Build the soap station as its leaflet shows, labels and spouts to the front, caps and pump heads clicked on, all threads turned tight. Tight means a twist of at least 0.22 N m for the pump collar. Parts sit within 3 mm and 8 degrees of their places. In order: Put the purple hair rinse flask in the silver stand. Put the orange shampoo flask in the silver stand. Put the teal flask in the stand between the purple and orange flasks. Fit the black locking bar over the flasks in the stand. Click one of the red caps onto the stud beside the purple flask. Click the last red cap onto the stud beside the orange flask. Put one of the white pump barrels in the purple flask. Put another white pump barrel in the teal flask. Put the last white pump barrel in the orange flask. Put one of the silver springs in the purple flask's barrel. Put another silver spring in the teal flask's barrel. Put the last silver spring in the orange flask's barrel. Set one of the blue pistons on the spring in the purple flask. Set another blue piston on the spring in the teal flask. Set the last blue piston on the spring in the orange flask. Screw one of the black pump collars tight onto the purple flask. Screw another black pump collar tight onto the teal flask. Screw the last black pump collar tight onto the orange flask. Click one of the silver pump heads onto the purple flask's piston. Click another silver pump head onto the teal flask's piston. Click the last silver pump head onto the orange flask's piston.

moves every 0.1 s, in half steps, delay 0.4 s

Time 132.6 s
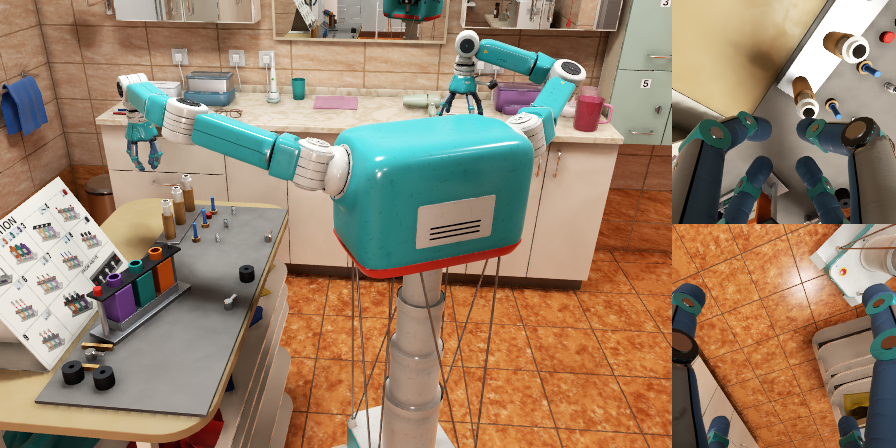C528 R589639685499600499405499467126t500427623i572500623m500572623r428500623e656607663 L365657634502600499531500595029t500521623i521500623m500479623r478500623e409608578

R492500506 L493504504 B549475521
B547476522
B540477523
B528477523
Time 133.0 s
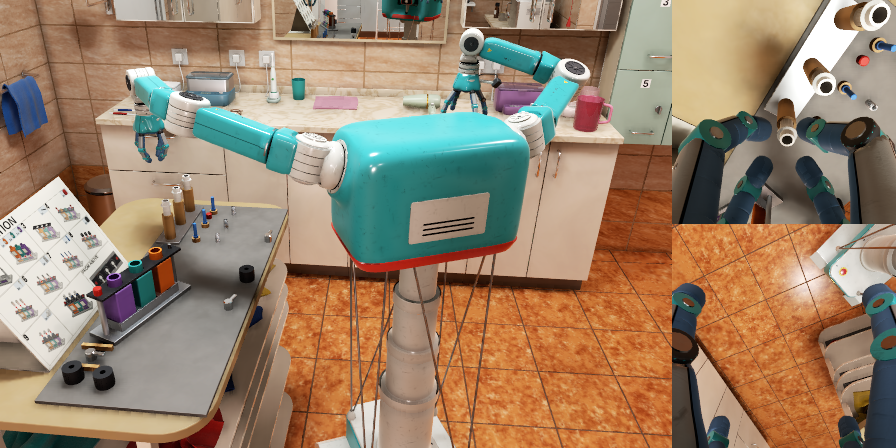C528 R592638691499600500404499471126t500427623i572500623m500572623r428500623e657607668 L366656649502600500534500594029t500521623i521500623m500479623r478500623e407608593

B513477524
B502477532
L499492483 B498478535
B497480538
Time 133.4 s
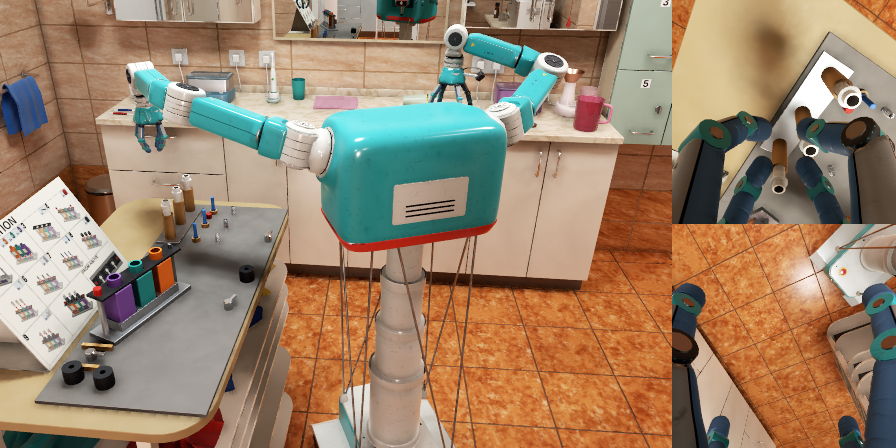C528 R585639712499600499404499472126t500427623i572500623m500572623r428500623e651607687 L359657671502600499535500594029t500521623i521500623m500479623r478500623e401608613

B496481549
R497500503 L498500501 B495482560
R499496496 B495484560
B495488553
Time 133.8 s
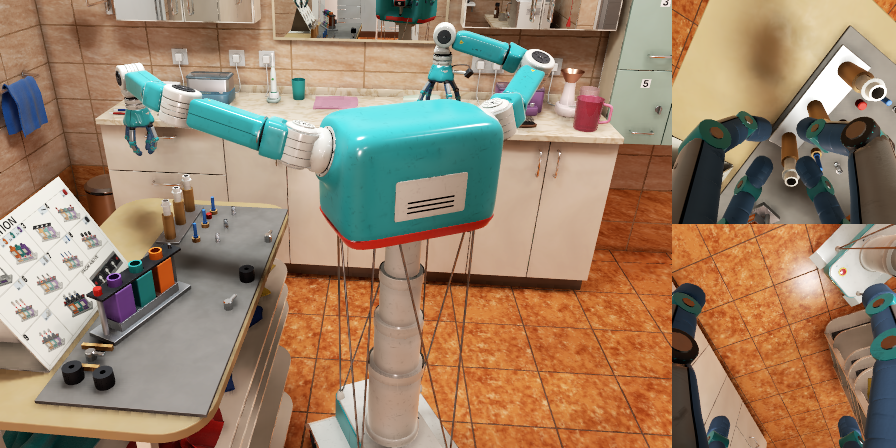C528 R577638717499600499407499464126t500427623i572500623m500572623r428500623e644607699 L354657659502600500528500596029t500521623i521500623m500479623r478500623e400608606

B496490552
L498498501 B497491548
B498492535
L502496499 B499494516
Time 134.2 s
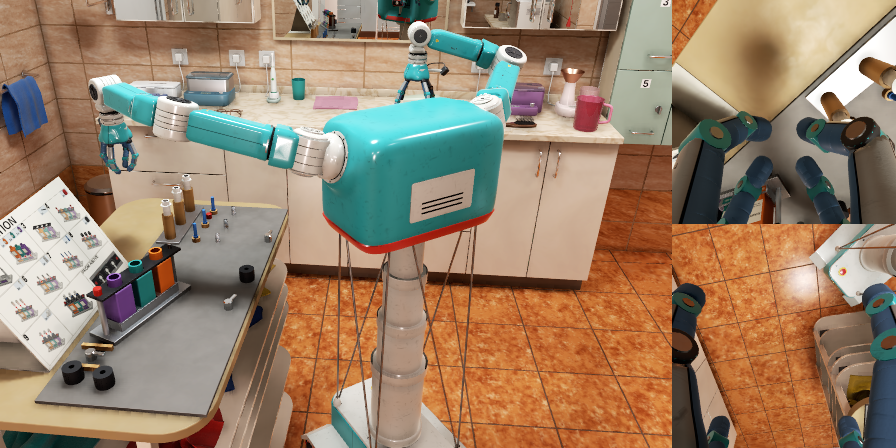C528 R558639721499600499414499449126t500427623i572500623m500572623r428500623e627607715 L349657625502600500510500599029t500521623i521500623m500479623r478500623e404608580

R504498499
R504498499 L501496502
hold
hold
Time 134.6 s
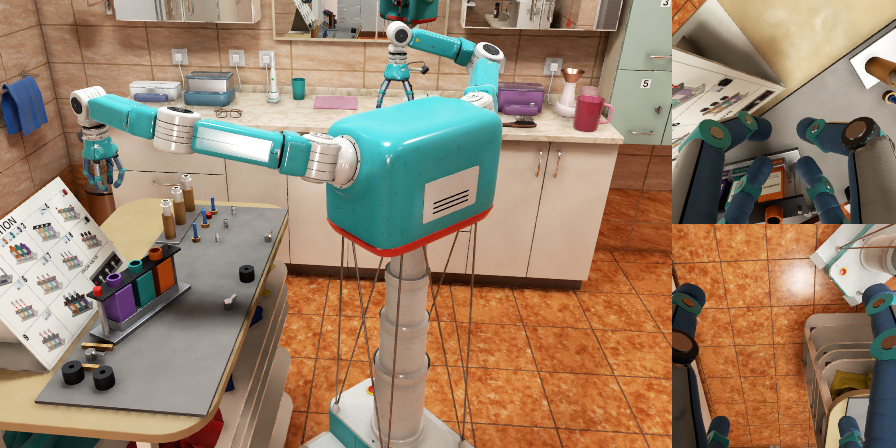C528 R543639722500600499422499438126t500427623i572500623m500572623r428500623e614607724 L349657599502600500497500600029t500521623i521500623m500479623r478500623e409608562

hold
hold
hold
hold
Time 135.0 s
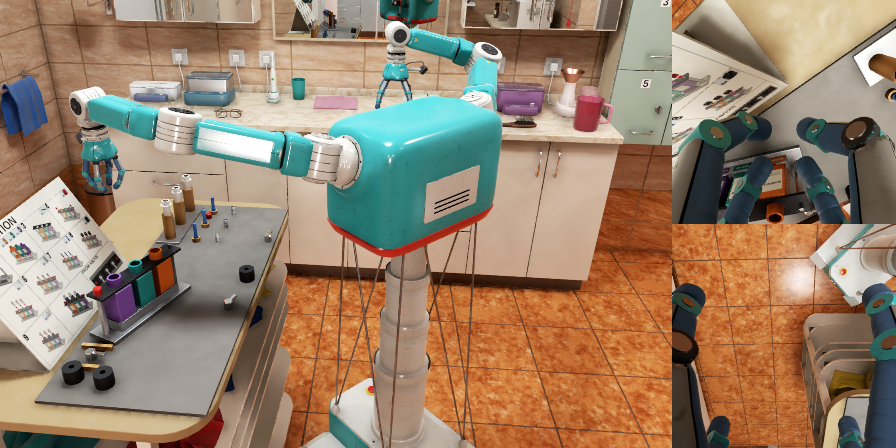C528 R543639722499600499422499437126t500427623i572500623m500572623r428500623e613607725 L349657598502600500496500600029t500521623i521500623m500479623r478500623e410608561

hold
L504482502500498500500 B500500500
L508472509500490500500
L526488535500468500500
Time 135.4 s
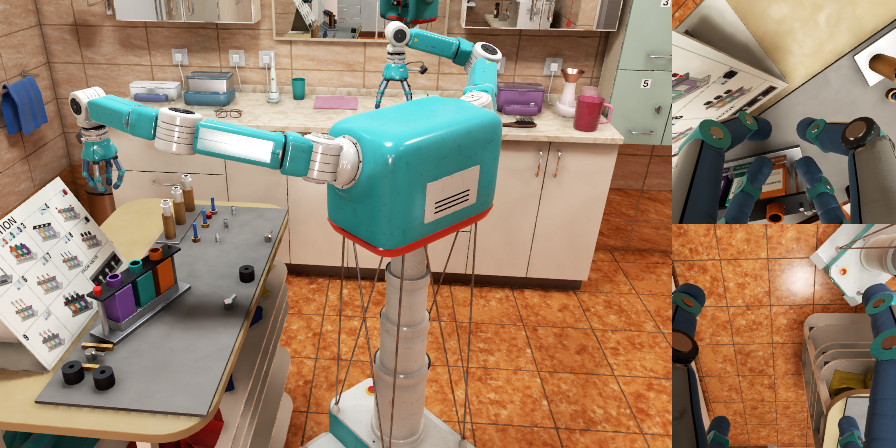C528 R543639722499600499422499437126t500427623i572500623m500572623r428500623e613607725 L349657598502600500496500600029t500521623i521500623m500479623r478500623e410608561

L545514561500444500500i501500500m500499500
L559530581501428502500
L566536590501418502500
L570538592500412500500
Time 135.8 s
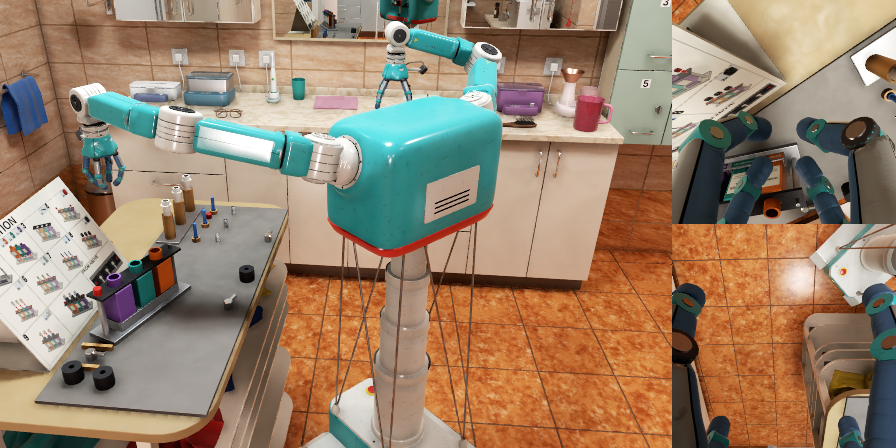C528 R543639722499600499422499437126t500427623i572500623m500572623r428500623e613607725 L350654599502600500493500600029t500521623i521500623m500479623r478500623e410607561

L569538594498412501500
L569538594498414501500
L570538595501412502500e504502559
L569538594501412502500
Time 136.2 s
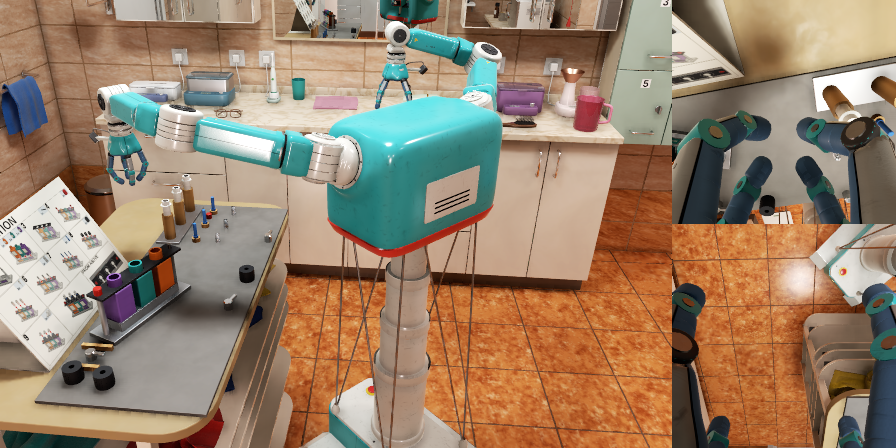C528 R543639722499600499422499437126t500427623i572500623m500572623r428500623e613607725 L361660616501600501446500584029t500521623i521500623m500478623r478500623e410607562

L569538594500412500500
L568544592500414500500
L564552587500420500500
L554570572500432500500
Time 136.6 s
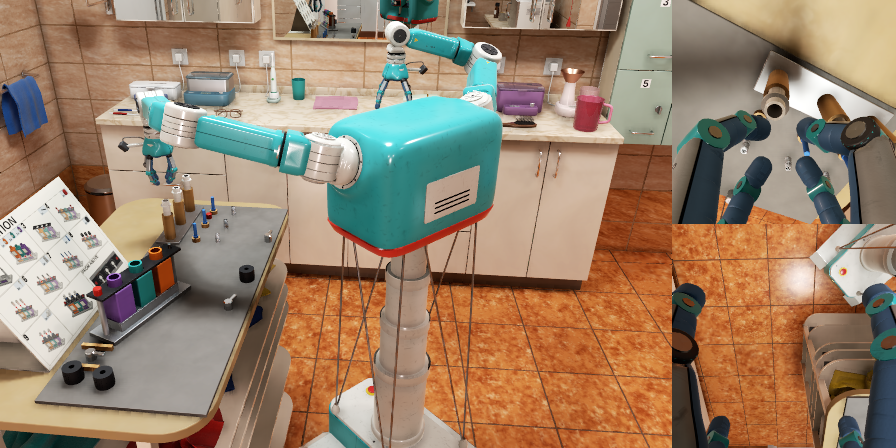C528 R543639722499600499422499437126t500427623i572500623m500572623r428500623e613607725 L376669636500600501406500534030t500521623i522500623m500478623r478500623e410608573

L543590555500446500500
L524594529501468502500
L512590511501486502500
L504568502
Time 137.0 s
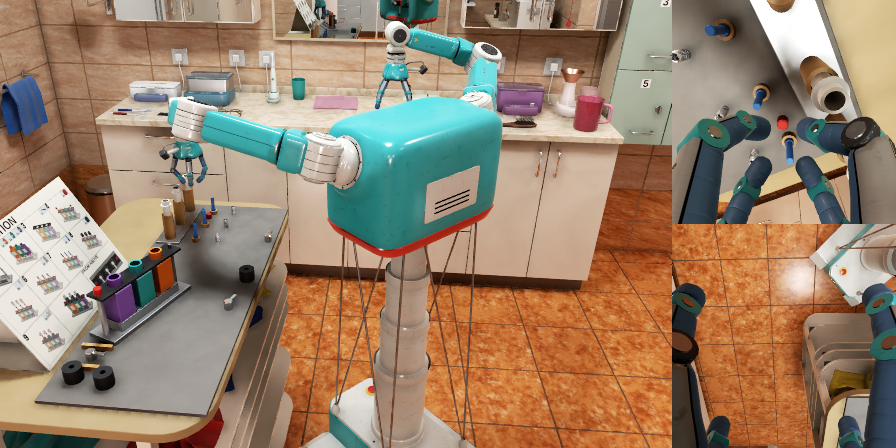C528 R543639722499600499422499437126t500427623i572500623m500572623r428500623e613607725 L390679657500600500404500472030t500521623i522500623m500478623r478500623e413612590

L502546499
L500520497
L502504499
hold
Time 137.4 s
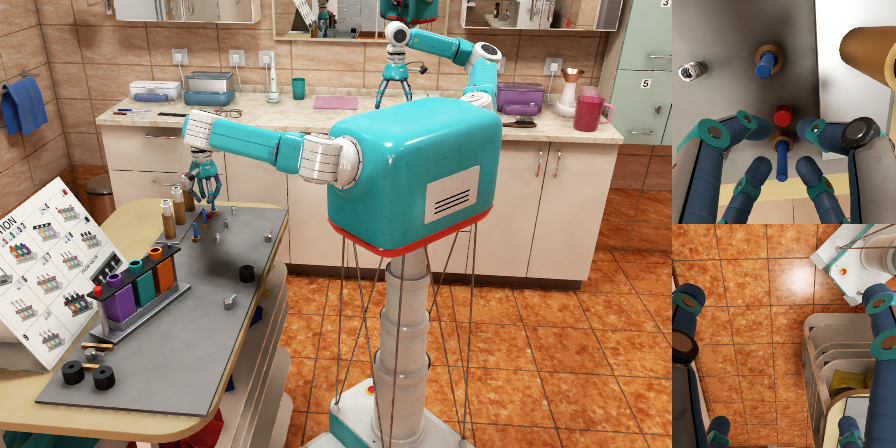C528 R543639722499600499422499437126t500427623i572500623m500572623r428500623e613607725 L396699665500600500415500447030t500521623i522500623m500478623r478500623e416623600

hold
L503506500
L503518503
L503522503
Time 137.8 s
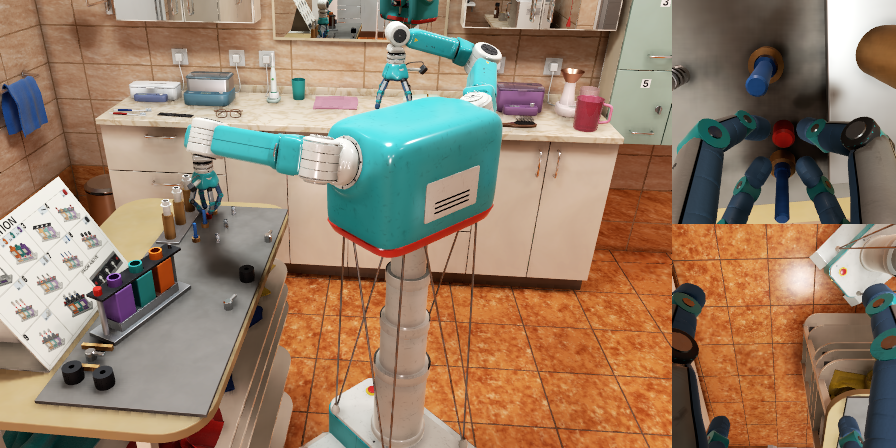C528 R543639722499600499422499437126t500427623i572500623m500572623r428500623e613607725 L396706665500600500415500447030t500521623i522500623m500478623r478500623e417627601

L503520500t500496500i496500500m500505500r505500500
L502512499i495500500r506500500
Lt500496500i495500500m500506500r506500500
Lt500496501i495500500m500506500r506500500
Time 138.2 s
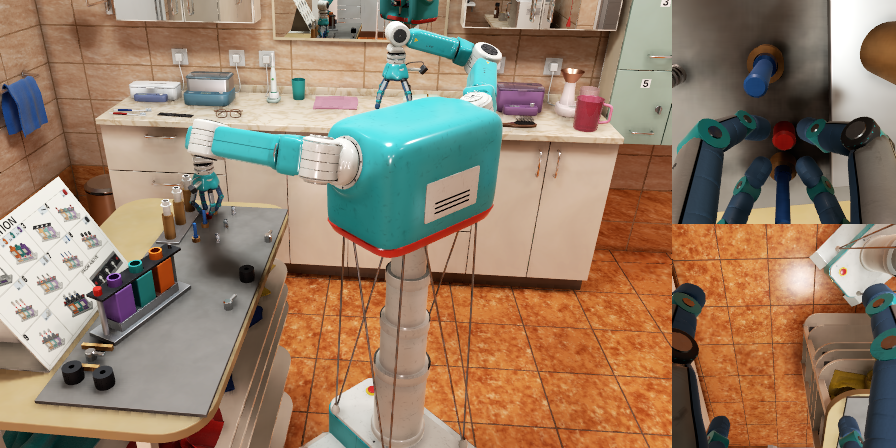C528 R543639722499600499422499437126t500427623i572500623m500572623r428500623e613607725 L396708666500600500415500447030t500521623i522500623m500478623r478500623e417629602

L502498499t500496501i495500500m500506500r506500500
Lt500495500i495500500m500506500r506500500
Lt500494499i499500499m500502499r502500499
Lt500494497i491500496m500509495r510500495
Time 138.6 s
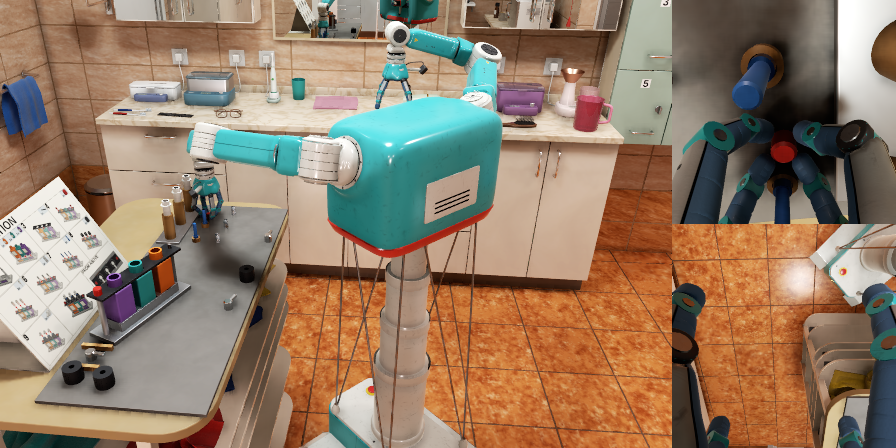C528 R543639722499600499422499437126t500427623i572500623m500572623r428500623e613607725 L396712666500600500415500447022t500518623i518500623m500482623r483500624e418631603

Lt500488493i483500490m500518489r518500489
Lt500484490i476500485m500525484r524500484
Lm500523485r523500485
L502488499i478500486r522500486
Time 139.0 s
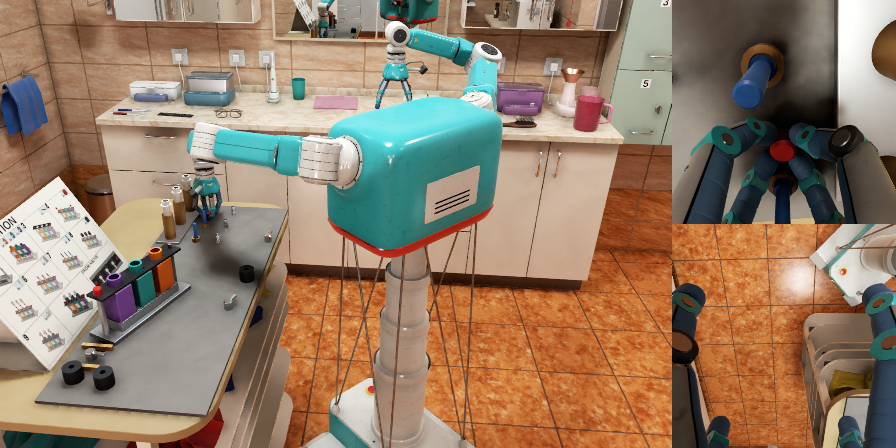C528 R543639722499600499422499437126t500427623i572500623m500572623r428500623e613607725 L397711666500600500415500447015t500514624i515500624m500486624r487500625e418631603

L502472499
L500448497t500486491
L500424497
L501420476500512500500
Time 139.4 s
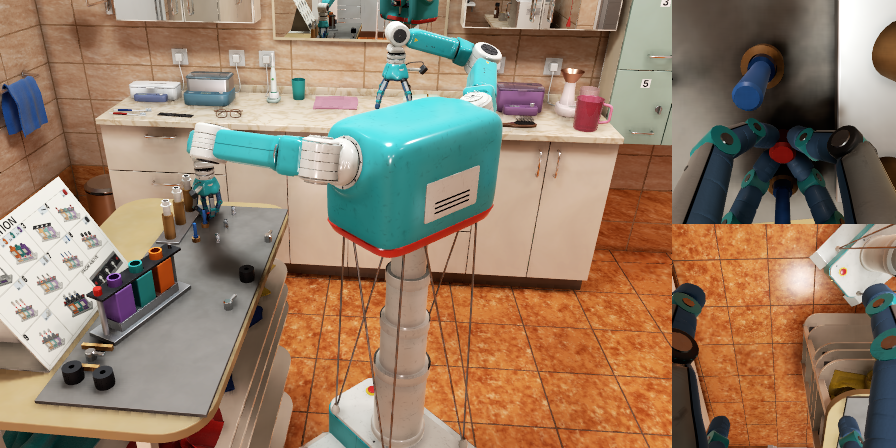C528 R543639722499600499422499437126t500427623i572500623m500572623r428500623e613607725 L397712666500600500415500447012t500512623i514500623m500487623r489500623e418631603

L499428439499532498500
L495444406499550498500
L494460389500558500500e473456391
L495470383500562500500e482462386
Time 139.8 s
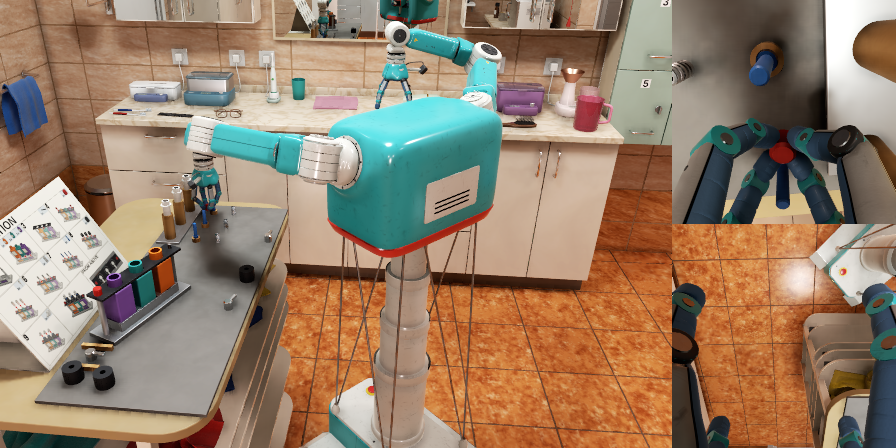C528 R543639722499600499422499437126t500427623i572500623m500572623r428500623e613607725 L396702666500600500415500447012t500512623i514500622m500487623r489500623e417625600

L497472383499564498500e490472387
L496472384499564498500e500474389
L496472382499562498500e508478387
L496470382499562498500
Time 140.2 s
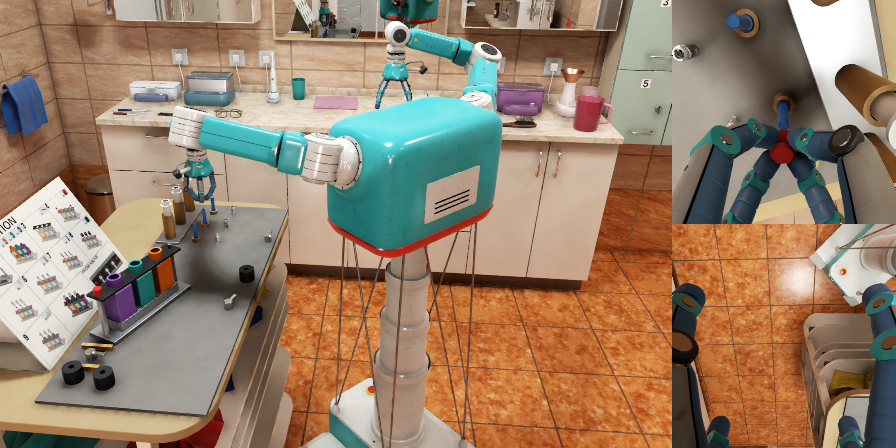C528 R543639722499600499422499437126t500427623i572500623m500572623r428500623e613607725 L396690648499600500402500478011t500512622i513500622m500487623r489500623e411614581

L495470383499564498500
L495472383499564498500
L496474382499564498500
L495472380499564498500
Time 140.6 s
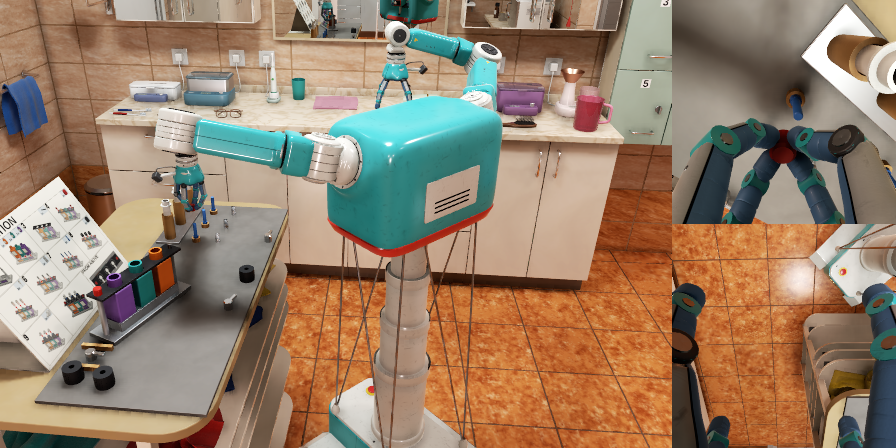C528 R543639722499600499422499437126t500427623i572500623m500572623r428500623e613607725 L395684622500600500403500525011t500512622i513500622m500487623r489500623e410608556

L495470383500564500500
L497474389500560500500
L499478400499554498500
L499494429499540498500
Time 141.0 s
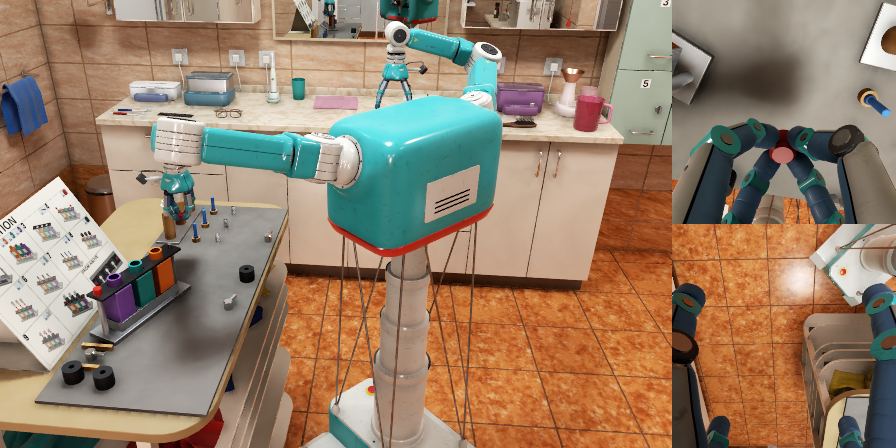C528 R543639722499600499422499437126t500427623i572500623m500572623r428500623e613606725 L394678597500600500426500567011t500512622i513500622m500487623r489500623e418605532

L498516466500520500500
L498522488
hold
L500500500
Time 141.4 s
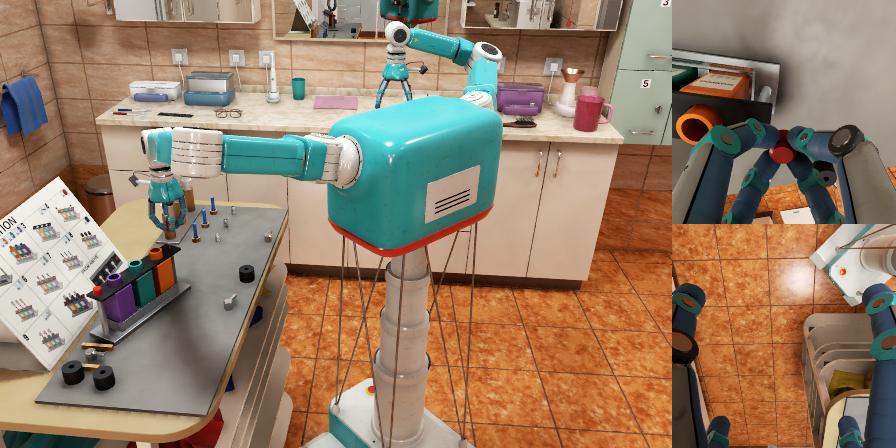C528 R543639722499600499422499437126t500427623i572500623m500572623r428500623e613606725 L394673573500600500462500593011t500512622i513500622m500487623r489500623e431603514

hold
hold
Lt500486492i478499487m501522486r522499486
Li478499487m501522486r522499486
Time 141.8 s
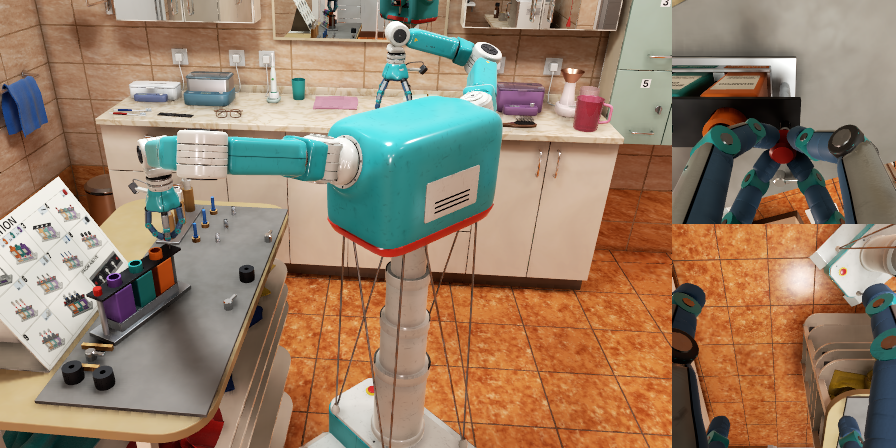C528 R543639722499600499422499437126t500427623i572500623m500572623r428500623e613606725 L393677568500600500470500596011t500512622i513500622m500487623r489500623e433603512

L500498500i478499487m501522486r522499486
Li478499487m501523486r522499486
Li478499487m501523486r522499486
Li478499487m501523486r522499486
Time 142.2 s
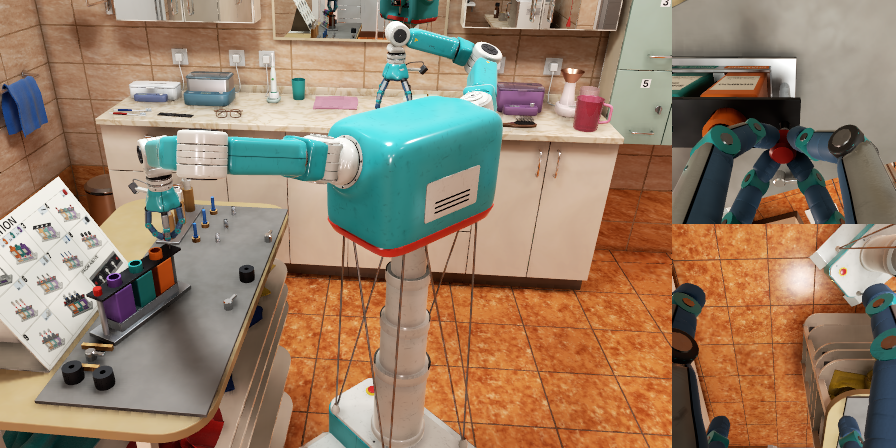C528 R543639722499600499422499437126t500427623i572500623m500572623r428500623e613606725 L393677568500600500470500595011t500512622i513500622m500487623r489500623e433603512

Li478499487m501523486r522499486
L502500499i478499487m501523486r522499486
L503504500i478499486m501523485r522498486
L504508499i478498486m501523485r522498486
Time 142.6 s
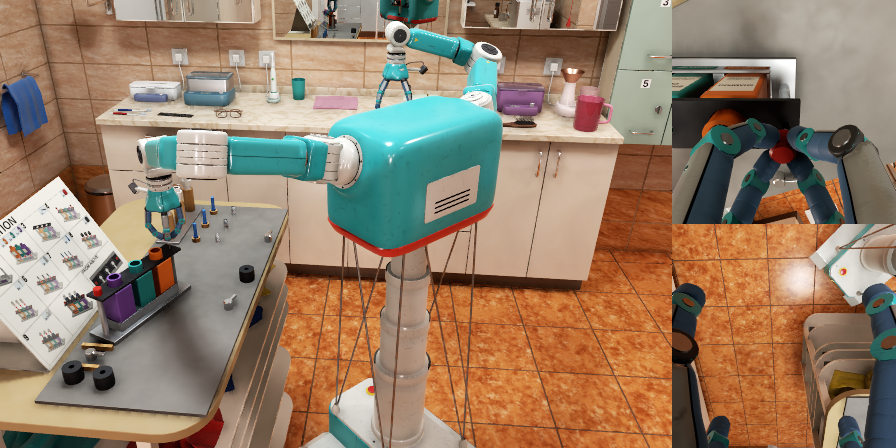C528 R543639722499600499422499437126t500427623i572500623m500572623r428500623e613606725 L393677569500600500470500595011t500512622i513500622m500487623r489500623e433603512

L503508497i478498486m501523485r522498486
L502508499i478498486m501523485r522498486
L502512499i478498487m501523486r522498486
L502516499i478498487m501523486r522498486
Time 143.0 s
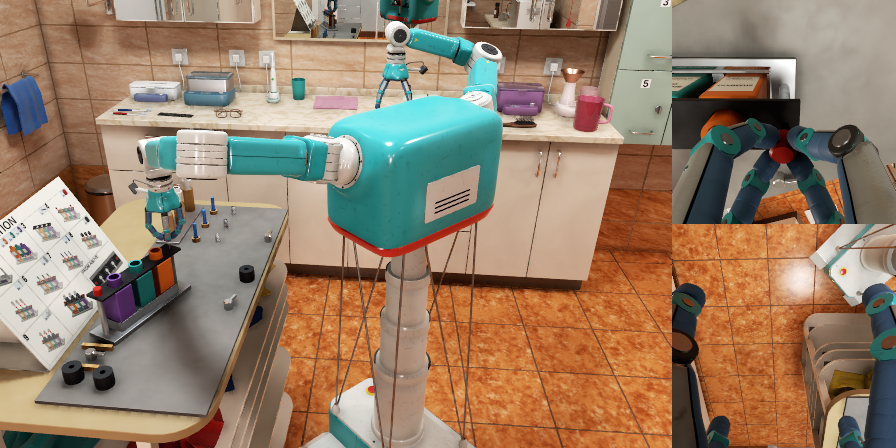C528 R543639722499600499422499437126t500427623i572500623m500572623r428500623e613606725 L393677569500600500470500595011t500512622i513500622m500487623r489500623e433603512

L502510499i478498486m501523485r522498486
L500502500i478498486m501523485r522498486
Li478498486m501523485r522498486
Li478498486m501523485r522498486
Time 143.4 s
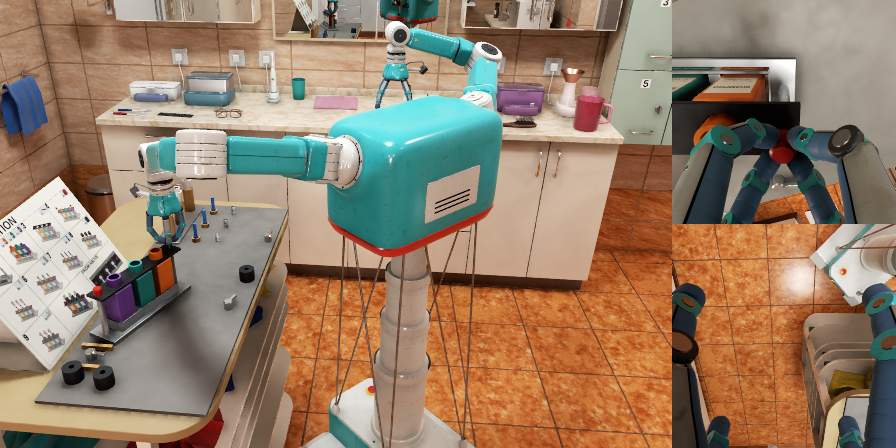C528 R543639722499600499422499437126t500427623i572500623m500572623r428500623e613606725 L394680569500600500470500595011t500512622i513500622m500487623r489500623e432603512

L502498499t500484490i475498483m501526482r525498483
L502504499t500479487i470498478m501531476r530498477
L502510499t500479486i469498477m501532475r531498476
L500512500i469498477m501532475r531498476
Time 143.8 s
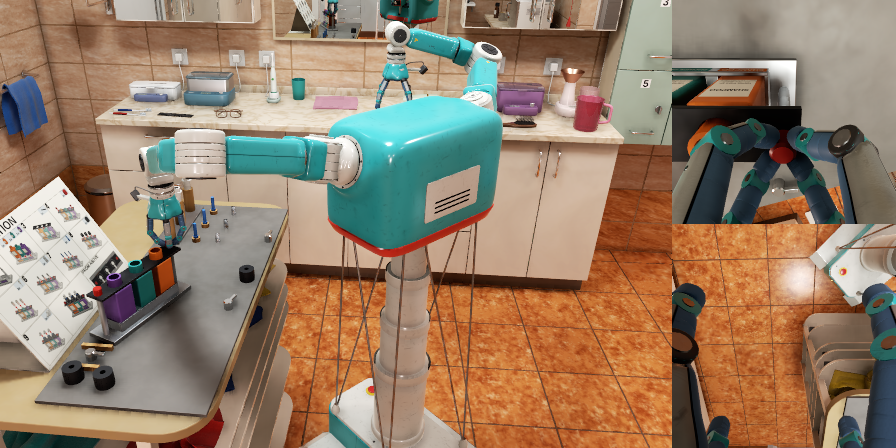C528 R543639722499600499422499437126t500427623i572500623m500572623r428500623e613606725 L394682569500600500470500595011t500512622i513500622m500488623r489500623e432603513

L499512498i469498477m501532475r531498476
L499514498i469498477m501532475r531498476
Li469498477m501532475r531498476
L502514499i469498477m501531476r531498476
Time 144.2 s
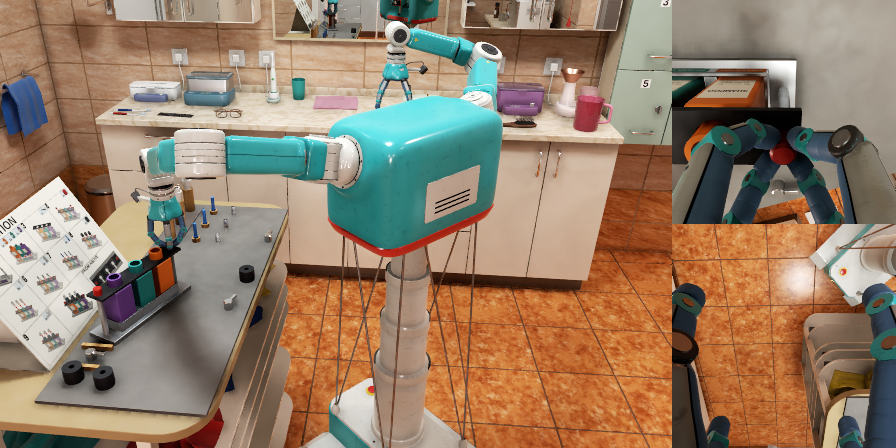C528 R543639722499600499422499437126t500427623i572500623m500572623r428500623e613606725 L394683569500600500470500595011t500512622i513500622m500488622r489500622e431603513

Li469498477m501531476r531498476
Lt500479485
hold
hold
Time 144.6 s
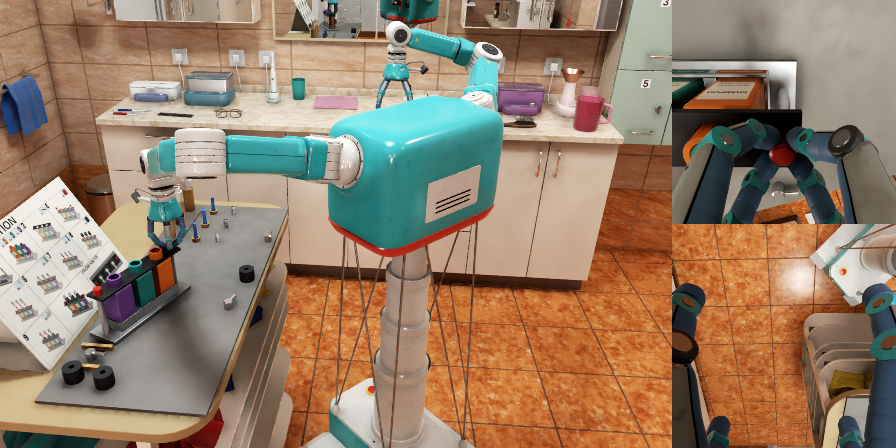C528 R543639722499600499422499437126t500427623i572500623m500572623r428500623e613606725 L394683569499600500470499595010t500512622i513500622m500488622r489500622e431603513

L500508497
L500502497
L500498500
L500494500
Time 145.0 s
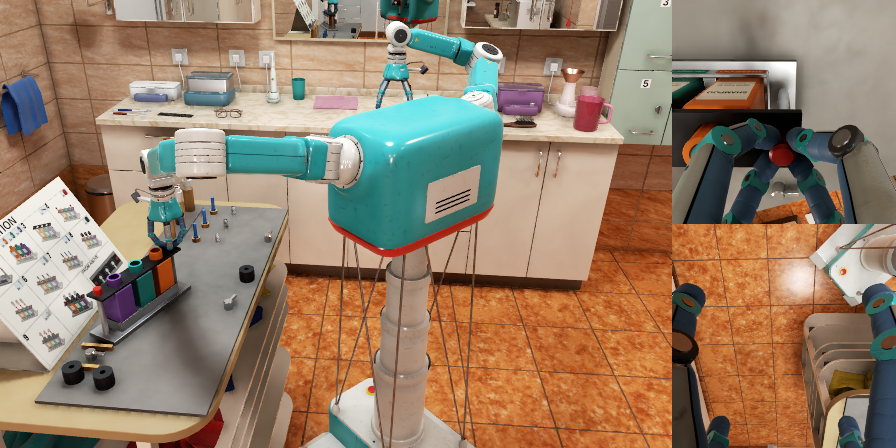C528 R543639722499600499422499437126t500427623i572500623m500572623r428500623e613606725 L394683569499600500470499595010t500512622i513500622m500488622r489500622e431603513

hold
hold
Lt500483490i476500484m500525483r525500483
Lt500494497i491500495m500509495r509500495
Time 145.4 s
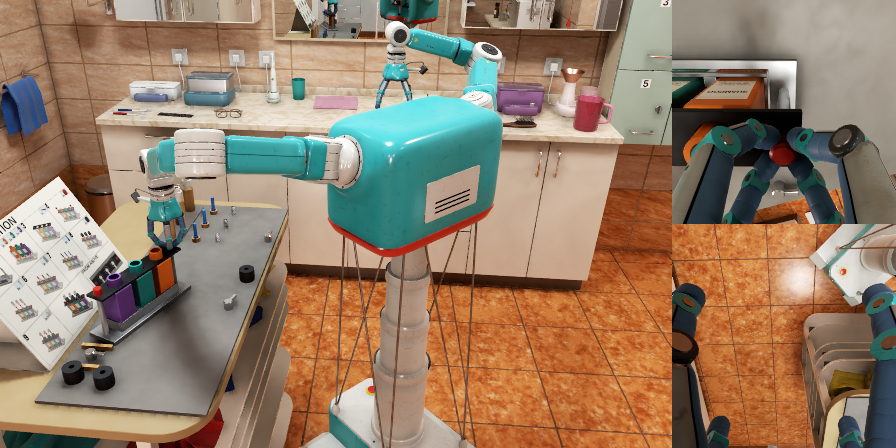C528 R543639722499600499422499437126t500427623i572500623m500572623r428500623e613607725 L394683569500600500470500595010t500512622i513500622m500488622r489500622e431603513

Lt500501500i501500500m500499500r499500500
Lt500502500i502500500m500498500r498500500
L502496499t500503500i503500500m500497500r497500500
Lt500504499i503500499m500497499r497500499
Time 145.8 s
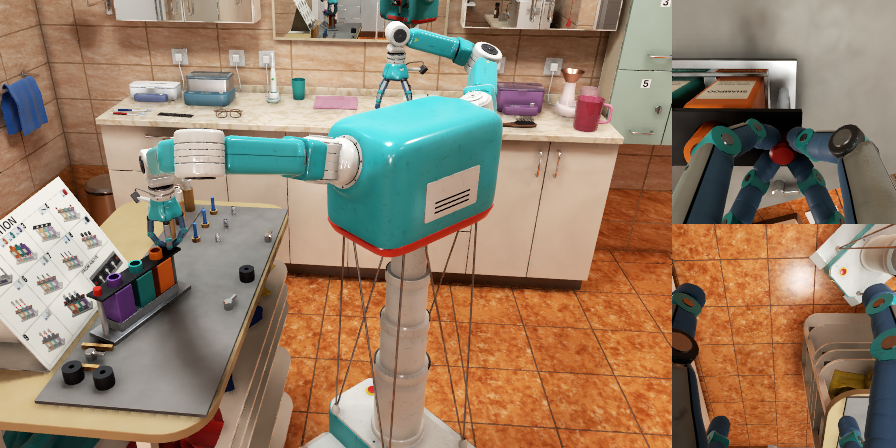C528 R543639722499600499422499437126t500427623i572500623m500572623r428500623e613606725 L394683569500600500470500595011t500512622i513500622m500488622r489500622e431603513

Lt500506500i505500500m500494500r493500500
hold
Lt500503501
Li502500501
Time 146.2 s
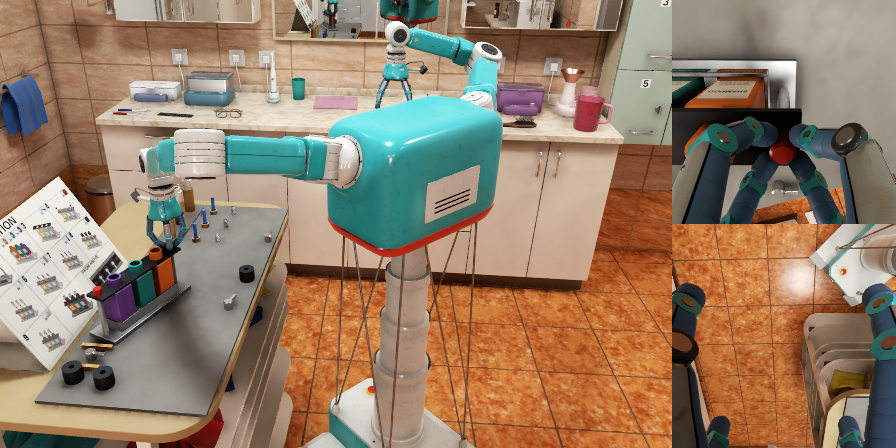C528 R543639722499600499422499437126t500427623i572500623m500572623r428500623e613606725 L394682569500600500470500595017t500515623i516500623m500485623r486500623e431603513

L500496500
L500482500
L500464503
L497448518
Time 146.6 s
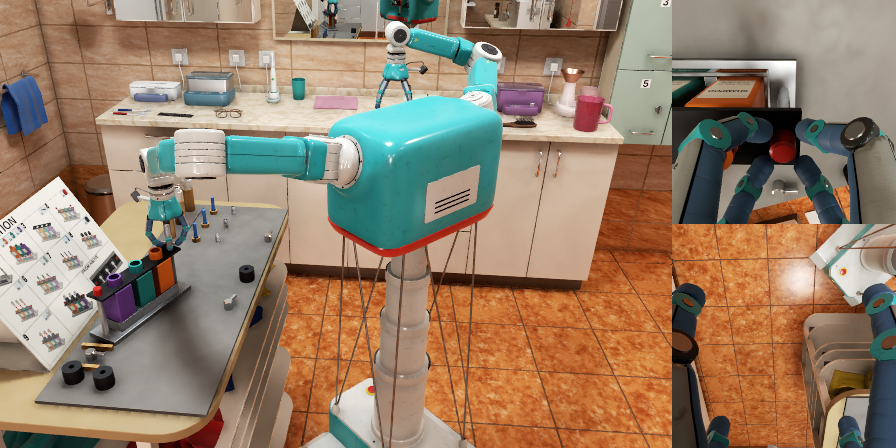C528 R543639722499600499422499437126t500427623i572500623m500572623r428500623e613606725 L394682569500600500470500595027t500520623i520500622m500480623r480500623e431603513

L489442540t500503500i502500500m500498500r498500500
L480460573
L472486598t500502500r498500500
L469502611e438506592
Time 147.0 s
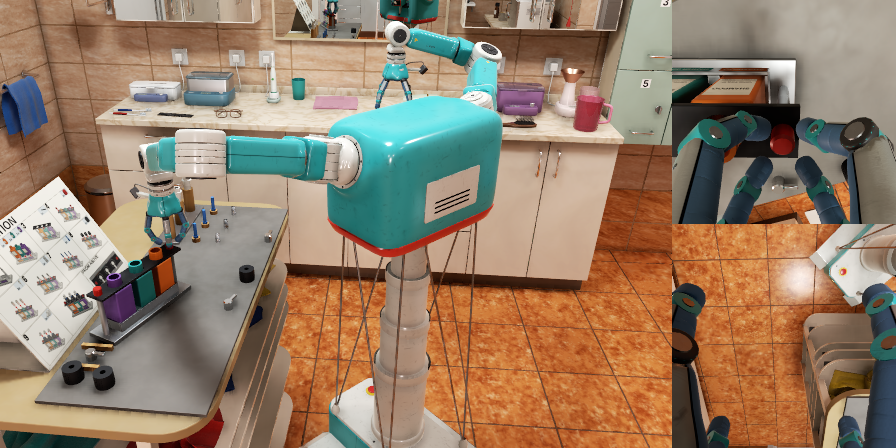C528 R543639722499600499422499437126t500427623i572500623m500572623r428500623e613606725 L393679569500600500470500595028t500521623i521500623m500479623r479500623e432603512

L470506612e444504602
L470504612
L472506611
L471506609
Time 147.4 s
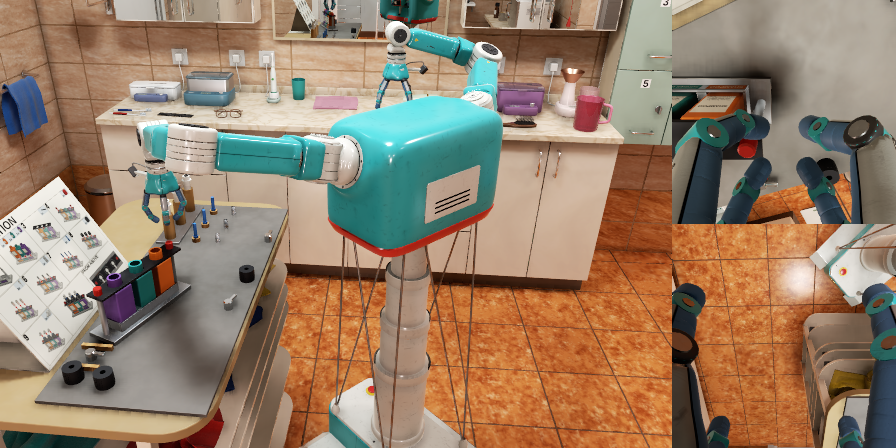C528 R543639722499600499422499437126t500427623i572500623m500572623r428500623e613606725 L389671583500600500470500595032t500523623i523500623m500477623r477500623e424604522

L471506609
L475506598
L481510581
L487518547
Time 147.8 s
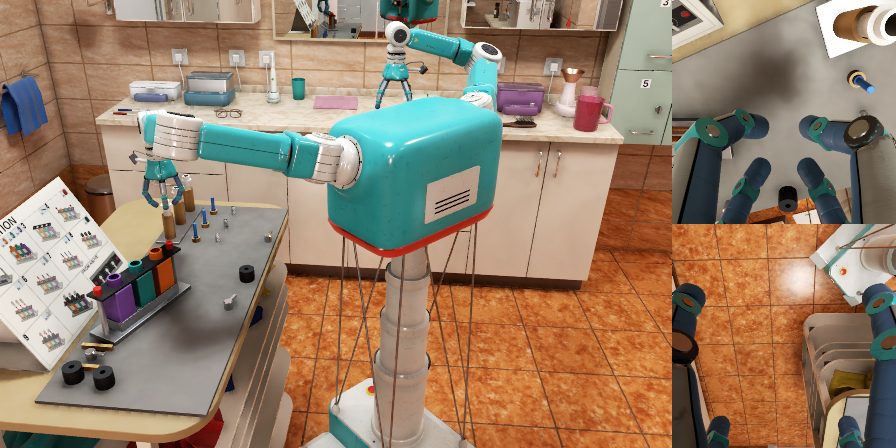C528 R543639722499600499422499437126t500427623i572500623m500572623r428500623e613607725 L382672608500600500470500595033t500523623i523500623m500477623r477500623e413605545

L494526515
L500518500
hold
hold
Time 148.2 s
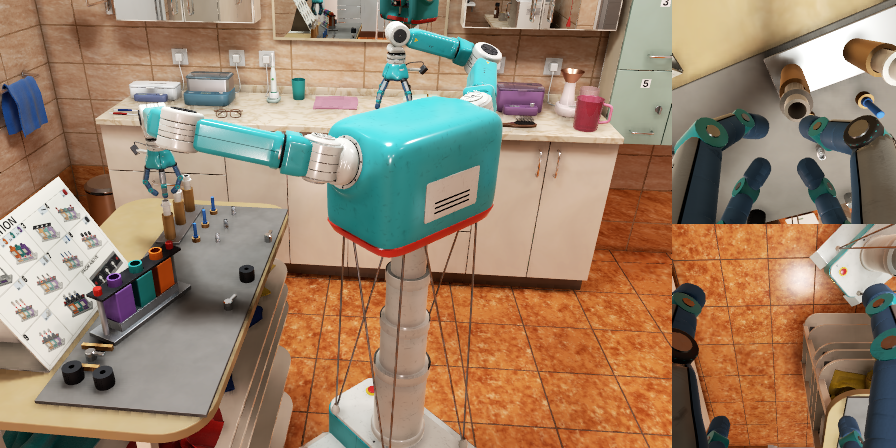C528 R543639722499600499422499437126t500427623i572500623m500572623r428500623e613607725 L376675630501600500470500595033t500523623i523500623m500477623r477500623e409610567

hold
hold
hold
hold
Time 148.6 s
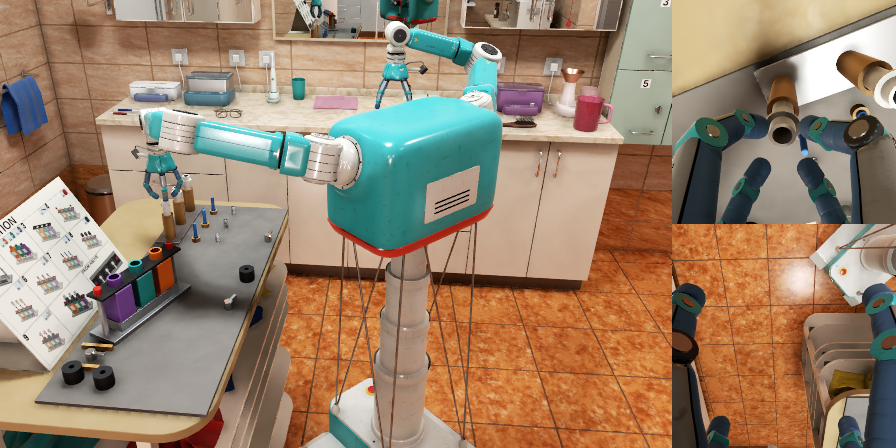C528 R543639722499600499422499437126t500427623i572500623m500572623r428500623e613607725 L375679632500600500470500595033t500523623i523500623m500477623r477500623e409612570

L502496496
hold
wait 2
L500506500
L499516498
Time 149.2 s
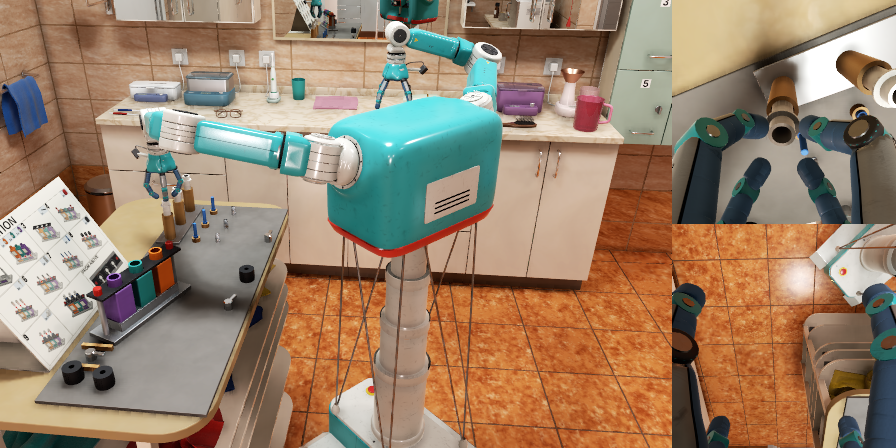C528 R543639722499600499422499437126t500427623i572500623m500572623r428500623e613607725 L375679632500600500470500595033t500523623i523500623m500477623r477500623e409612569

L499520498
L499518498t500496500i495500500m500504500r504500500
L500510497t500495500r505500500
L500502497i495500500m500504500
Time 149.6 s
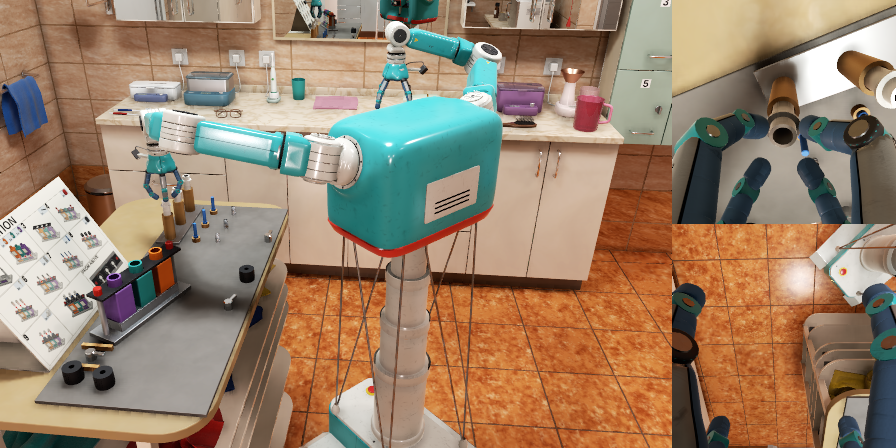C528 R543639722499600499422499437126t500427623i572500623m500572623r428500623e613607725 L375680632500600500470500595033t500523623i523500623m500477623r477500623e409612569

Lt500495500i494500500m500505500r505500500
L502498499t500495500i494500500m500505500r505500500
Lt500495500i494500500m500505500r505500500
Lt500495500i494500500m500505500r505500500
